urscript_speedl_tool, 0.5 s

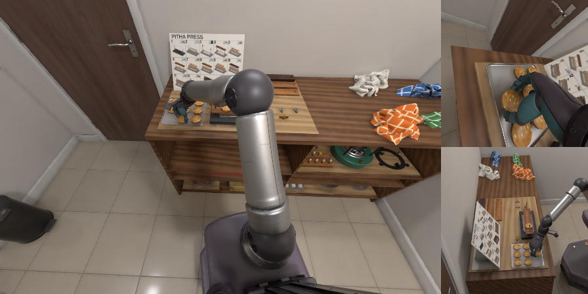R -198 568 624, 0 100 0, -68 0 74, 51, tips 15 13 124, 24 79 126, 7 80 126, -10 40 66, -21 39 60. Base. Camera 599, 0 80 61, 100 0 0

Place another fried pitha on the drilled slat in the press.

speedl(in_tool([-0.018, -0.013, -0.131, 0.00, 0.00, 0.00]), a=5)
rq_move(160)
set_thumb([0.000, 0.000, 0.000])
set_index([-0.002, -0.003, 0.000])
set_middle([0.000, 0.000, 0.000])
set_ring([0.000, 0.000, -0.005])
set_little([-0.001, 0.002, -0.006])
set_base([0.000, 0.000, 0.000])
